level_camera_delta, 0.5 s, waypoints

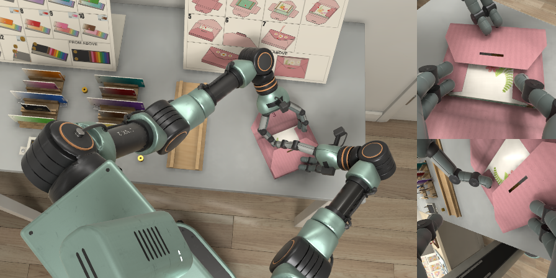R 228 1231 344, -70 67 25, 64 74 -22, 105, tips 0 -63 145, 12 59 147, -12 60 146. L 222 1277 415, 41 67 -62, -87 9 -48, 73, tips 0 43 145, 12 -47 147, -12 -47 146. Base. Camera 1308, 0 95 30, 100 0 0

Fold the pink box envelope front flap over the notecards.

R499503500500500501506i500508498m500505500 L498492500500500501508t500507500i500500500m500499500 B500500500
